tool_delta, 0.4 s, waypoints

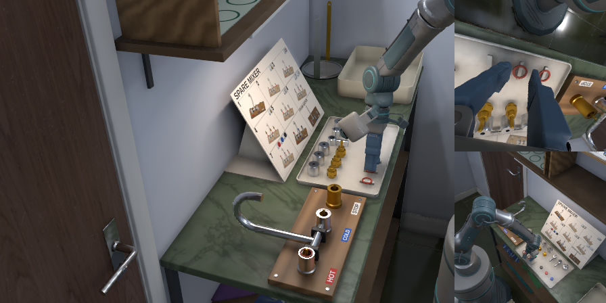R 339 887 1233, -10 97 -24, -40 -26 -88, 35. Base. Camera 924, -4 55 84, 100 8 0

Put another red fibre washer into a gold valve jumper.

R500495513500500500500 B500500500
